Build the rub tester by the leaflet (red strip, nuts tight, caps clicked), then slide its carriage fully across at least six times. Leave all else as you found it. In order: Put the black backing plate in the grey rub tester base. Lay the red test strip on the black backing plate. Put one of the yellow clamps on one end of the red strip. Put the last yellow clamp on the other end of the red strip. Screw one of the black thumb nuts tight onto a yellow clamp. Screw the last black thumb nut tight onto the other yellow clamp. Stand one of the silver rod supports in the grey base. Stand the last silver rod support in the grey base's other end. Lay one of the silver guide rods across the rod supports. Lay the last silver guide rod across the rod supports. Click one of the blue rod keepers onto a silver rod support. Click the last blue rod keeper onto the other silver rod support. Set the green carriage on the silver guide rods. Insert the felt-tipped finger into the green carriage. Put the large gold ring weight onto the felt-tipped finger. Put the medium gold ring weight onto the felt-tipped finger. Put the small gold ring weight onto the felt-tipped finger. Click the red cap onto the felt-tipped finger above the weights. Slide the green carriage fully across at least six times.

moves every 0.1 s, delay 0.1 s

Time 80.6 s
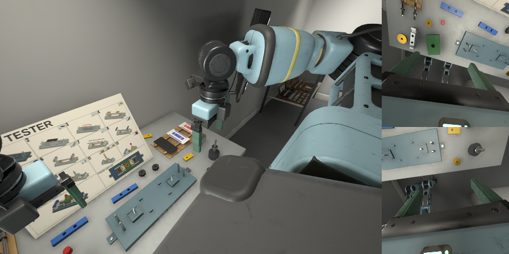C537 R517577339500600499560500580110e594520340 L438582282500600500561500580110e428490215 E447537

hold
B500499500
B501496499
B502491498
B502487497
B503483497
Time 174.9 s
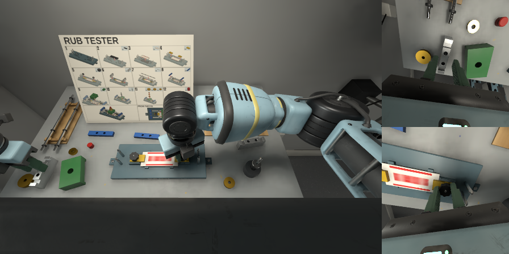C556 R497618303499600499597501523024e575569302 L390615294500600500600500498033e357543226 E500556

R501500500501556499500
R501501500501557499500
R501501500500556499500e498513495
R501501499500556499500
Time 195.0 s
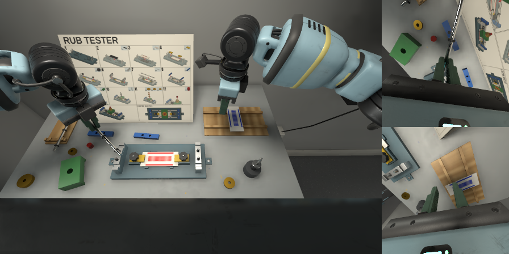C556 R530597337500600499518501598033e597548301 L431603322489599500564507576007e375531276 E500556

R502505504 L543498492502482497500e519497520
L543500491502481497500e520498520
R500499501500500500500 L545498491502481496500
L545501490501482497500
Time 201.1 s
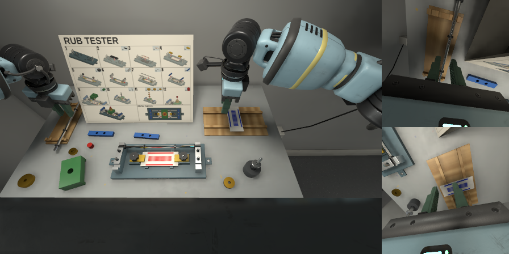C556 R531600340500600500510500599033e597549301 L389615346485599500599515499022e374538276 E500556

L498518499
L497521499
L497519500501500499500
L498513500
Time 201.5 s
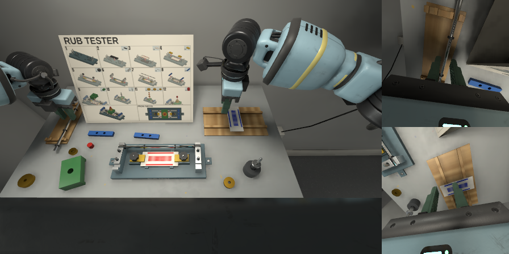C556 R531600340500600500510500599033e597549301 L388622346486599500599514500022e375541276 E500556

L499507500
hold
hold
L500500500500499500478
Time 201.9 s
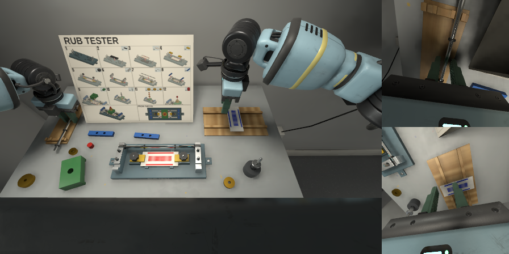C556 R531600340500600500510500599033e597549301 L388625346486599500599514500022e375542276 E500556

hold
hold
hold
L501499500
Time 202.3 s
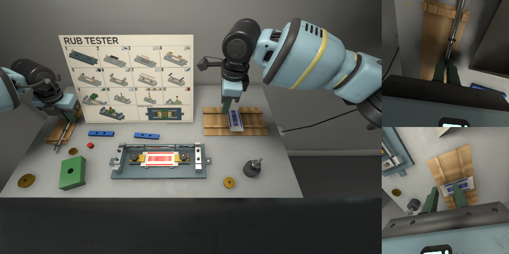C556 R531600340500600500510500599033e597549301 L388625346486599500599514501007e375542276 E500556

L501492499500499500500
L503484496500497500500
L511479485501493500500
L520479474502488499500
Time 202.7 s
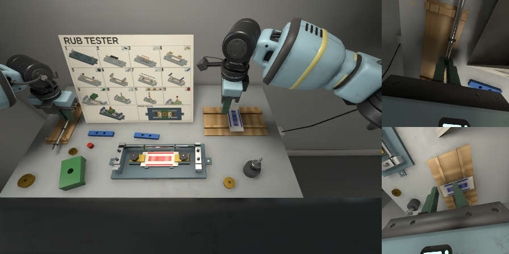C556 R531600340500600500510500599033e597549301 L390619343486599500599514506007e373540273 E500556

L526480467502484498500
L529483465502482498500
L531486466502481498500e490493483
L532487468502481498500e494493489
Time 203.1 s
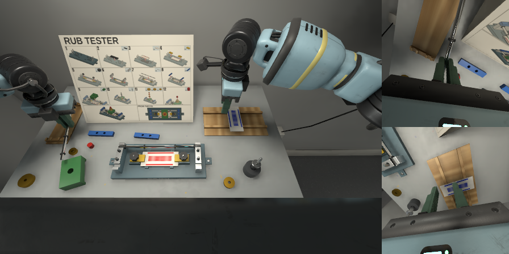C556 R531600340500600500510500599033e597549301 L400613330488599501596511527007e368538267 E500556

L533489470501482498500
L533490474501482498500
L536492478501481498500
L538495482501481498500
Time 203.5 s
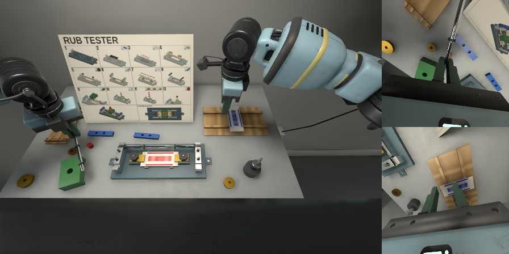C556 R531599340500600500510500599033e597549301 L416607317491600500583507556007e367535264 E500556

L540497486501482498500
L541497489501482498500
L541497490501481498500e516495523
L541497491502481498500e518494524
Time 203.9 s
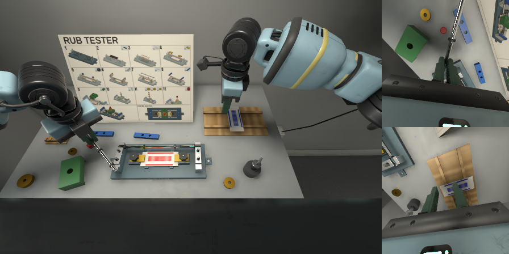C556 R531600340500600500510500599033e597549301 L433606311493600500565505576007e372534272 E500556

L541497490502481498500e519495524
L541497488501481498500
L542495488501482497500
L542497486501482498500
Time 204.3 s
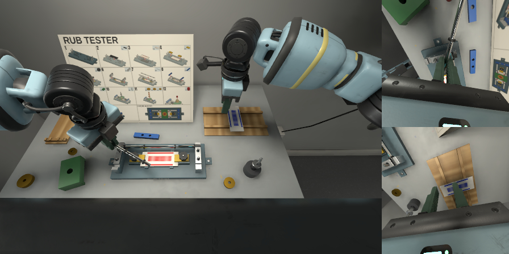C556 R531599340500600500510500599033e597549301 L451605306496600500542501591007e381533283 E500556

L543498484500481498500
L545500483500481498500e532499526
L545505483500481498500e536501526
L542511483501482498500e537506524
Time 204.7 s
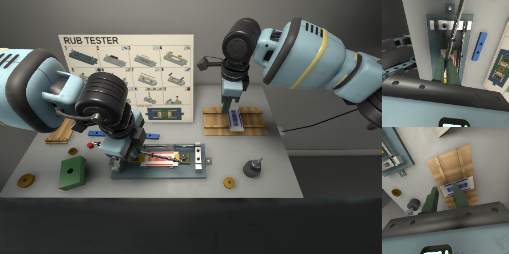C556 R531600340500600500510500599033e597549301 L470606300498600500515500599007e395533294 E500556

L531517487500486498500
L517517493500491499500
L505512498500495499500
L501504500
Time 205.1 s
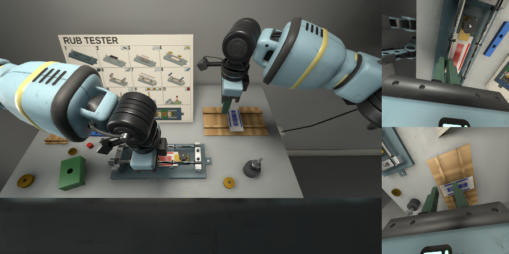C556 R531600340500600500510500599033e597549301 L478611295499600500501500600007e403537299 E500556

hold
hold
L500502501
L500504501500501500500
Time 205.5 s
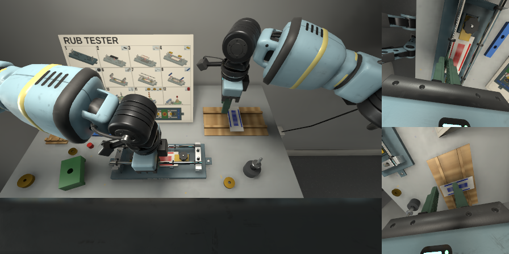C556 R531600340500600500510500599033e597549301 L479612296500600500500500600007e403538299 E500556

L500506500
L500506500
L500506500
L500506500
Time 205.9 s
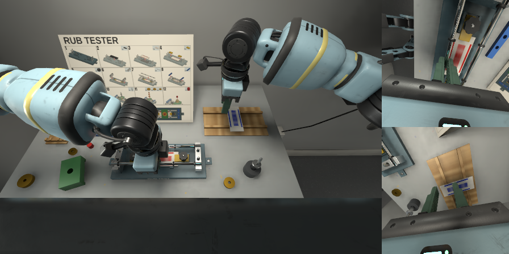C556 R531600340500600500510500599033e597549301 L479614296500600500501500600007e404539299 E500556

L500507500
L500507500
L500504500
hold
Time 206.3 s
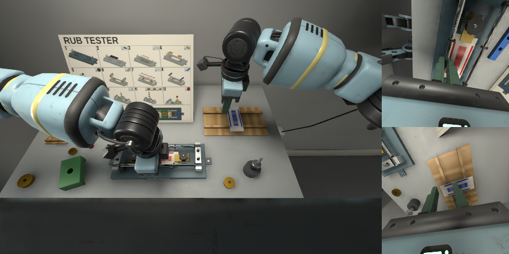C556 R531600340500600500510500599033e597549301 L479617296500600500501500600007e404541299 E500556

hold
L500500500500500500515
hold
hold
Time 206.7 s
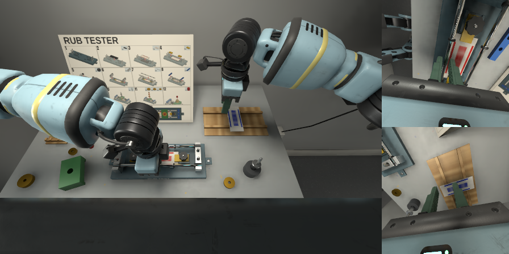C556 R531600340500600500510500599033e597549301 L479617296500600500501500600022e404541299 E500556

hold
L500495500
L500487500
L495481502
L486481506
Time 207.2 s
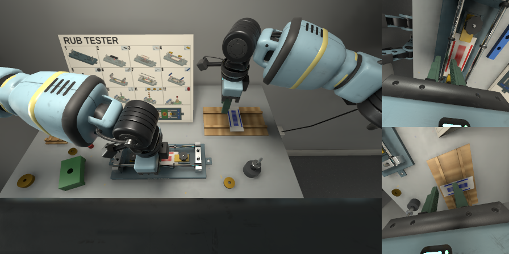C556 R531600340500600500510500599033e597549301 L479615296500600500501500600022e404540299 E500556

R494501499 L473483512e473485484
R483503497500500501500 L461486517
R469505495501500502500 L454489520500501500500
R455508493501500503500 L452491521
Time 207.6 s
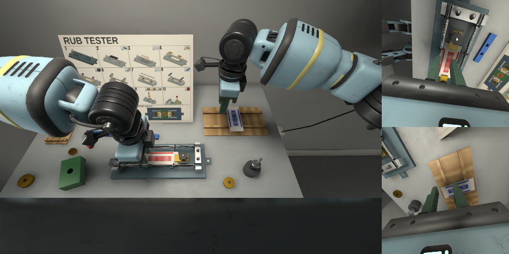C556 R526601339499600500510500599033e593550302 L466607302500600500501500600022e388534289 E500556

R447510491500500504500e465506509 L452492522
R445512490500500505500e464507507 L452493522500501501500
R445512489501500505500e463509505 L452492523
R445512487501500506500e463510503 L453489523
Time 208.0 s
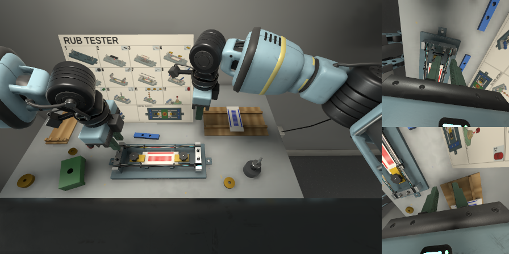C556 R504605335493600500510500599033e577554305 L445604311500600500503500600022e375534276 E500556

R445512488501500506500 L453489523
R445511490501500506500 L453490523500501500500
R445512491500500505500 L453493522e489498482
R446513492501500505500 L454495522
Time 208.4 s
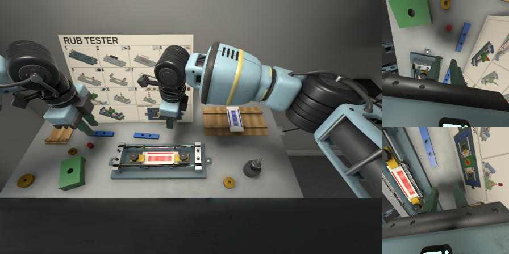C556 R480610330485599501510500599033e559558305 L425599321500600500503500600022e369533267 E500556

R455515493501499504500 L461499519
R469517495501499503500 L471505514500500501500
R483512498500500502500 L484506508
R494506500 L494503503
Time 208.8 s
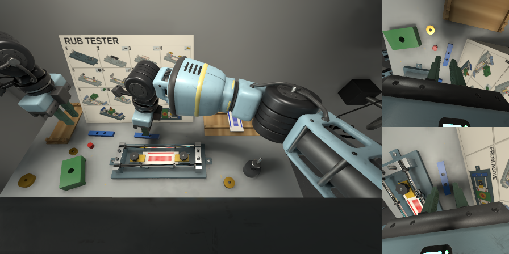C556 R463617328480598502509500600033e547562302 L410600329500600500504500600022e368535265 E500556

R499501500
L501500500
hold
hold
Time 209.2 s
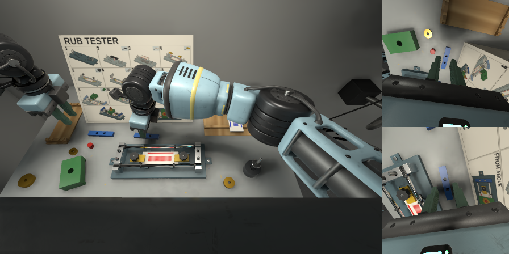C556 R462617328479598502510500600033e547562302 L409600329500600500503500600022e367535265 E500556

R500506501500499500500 L500500500
R499513500
R498519500500498501500
R498519500
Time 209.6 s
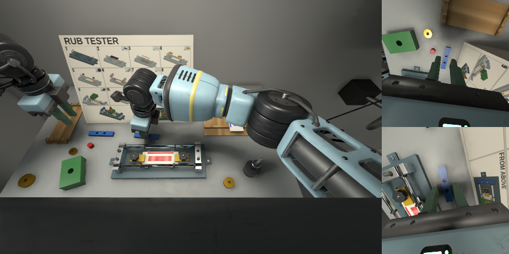C556 R462622328479598501508500600033e546565301 L409600329500600500504500600022e367535265 E500556

R499516500
R500510500500500500467
hold
hold
